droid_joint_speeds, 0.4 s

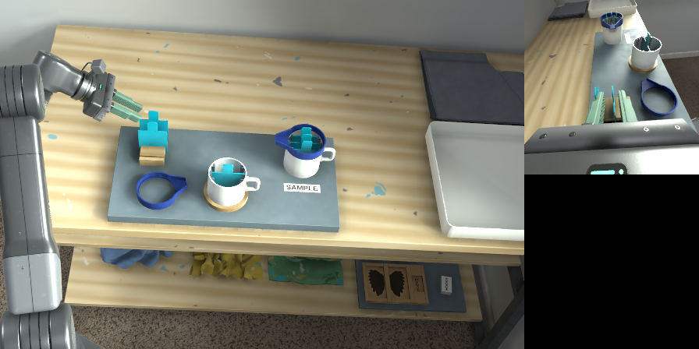R joints -39 60 69 -57 77 -52, 660 208 170, 39 -74 -55, -88 -47 0, 22. Torso joints 477. Base. Camera -317 -524 1512, 57 23 -79, 47 -88 9

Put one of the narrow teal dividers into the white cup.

[0.12, 0.10, 0.07, -0.11, -0.16, 0.11, 0.80, 0.000, 0.000, 0.000, 0.000]
